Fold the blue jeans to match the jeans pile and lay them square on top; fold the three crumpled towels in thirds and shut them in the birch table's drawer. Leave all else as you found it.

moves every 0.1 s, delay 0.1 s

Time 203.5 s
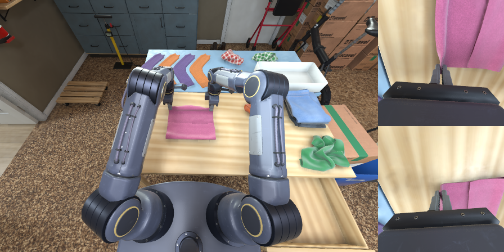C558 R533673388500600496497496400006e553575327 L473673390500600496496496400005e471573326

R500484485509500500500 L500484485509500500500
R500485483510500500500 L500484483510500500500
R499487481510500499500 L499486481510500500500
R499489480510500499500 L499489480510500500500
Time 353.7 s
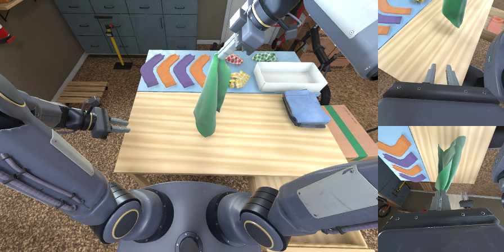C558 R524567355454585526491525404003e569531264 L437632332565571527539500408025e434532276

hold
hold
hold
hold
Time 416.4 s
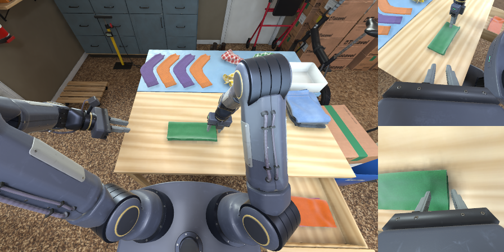C558 R534677354486599500599514496052e537553310 L438632332565571528539500408025e428533271

hold
hold
hold
L501500499
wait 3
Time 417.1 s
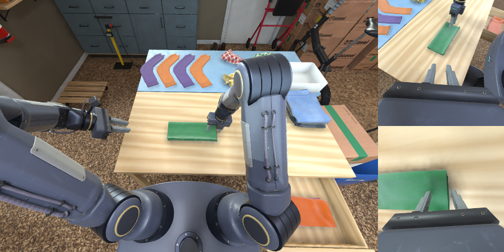C558 R534677354486599501599514496052e537553310 L438632332565571528539500408025e429533271

R501504499e496504503
R501508499
R501506500 L501499499
hold
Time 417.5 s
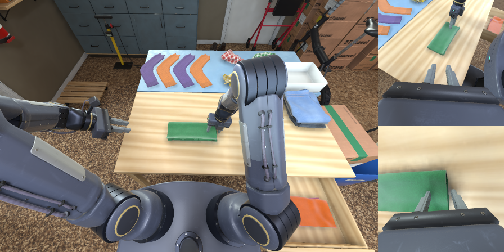C558 R534679354486599501599514496052e536555311 L438632332565571528539500408025e429533271

hold
hold
R500500499
R500502499
R500503499
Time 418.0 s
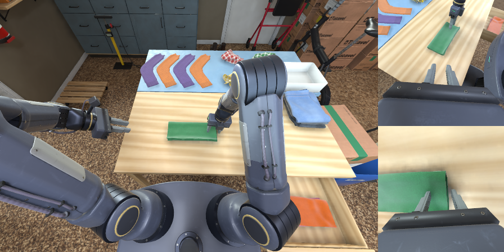C558 R534679354486599501599514497052e537555312 L438632332565571528539500408025e428533271

R500502499
R500502499
R500502499
R500502499
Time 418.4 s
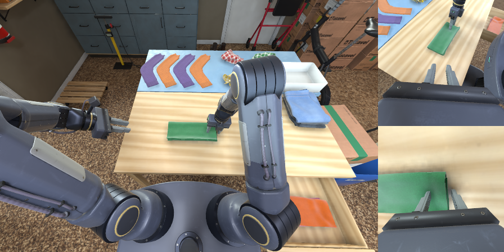C558 R534680354486599501599514497052e537556312 L438632332565571528539500408025e428533271

R500502499
R500502499500500500495
hold
hold
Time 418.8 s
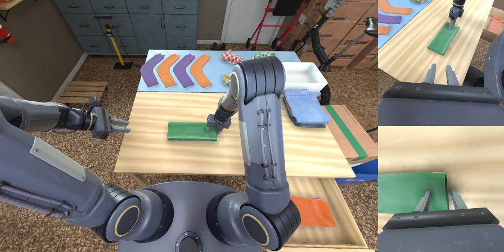C558 R533681354486599501599514497051e537556313 L438632332565571528539500408025e428533271

R501502499
R501502499500500500493
R499502499500500501500
R499503499500500501494
